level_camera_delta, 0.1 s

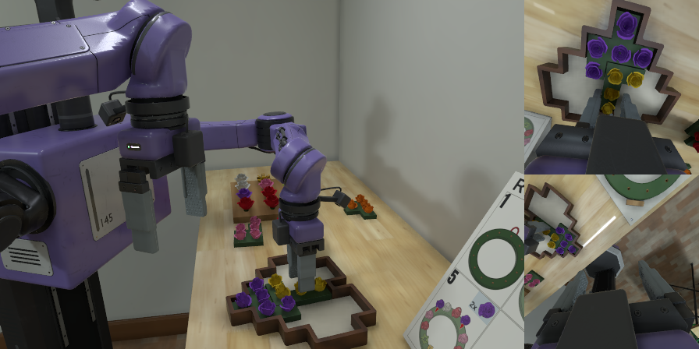R -120 199 447, 0 100 0, -40 0 -92, 94. L 51 395 622, 0 100 0, -28 0 96, 37. Base. Camera 1208, -1 30 95, 100 5 0

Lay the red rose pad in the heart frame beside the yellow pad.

R500500500 L499471528500484500509 B500500500
